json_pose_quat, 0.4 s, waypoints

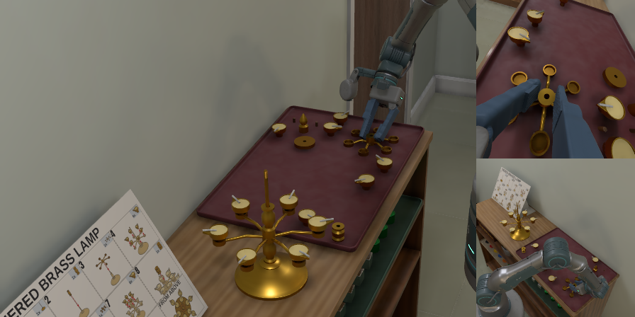R 406 -325 880, 35 61 -71, 87 -49 1, 27. Base. Camera 515 1593 1961, 11 -85 -51, -99 -9 -6
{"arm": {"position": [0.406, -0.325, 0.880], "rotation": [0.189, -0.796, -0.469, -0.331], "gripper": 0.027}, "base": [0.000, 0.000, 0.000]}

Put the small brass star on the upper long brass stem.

{"arm": {"position": [0.454, -0.217, 0.968], "rotation": [0.190, -0.796, -0.470, -0.331], "gripper": 0.000}}
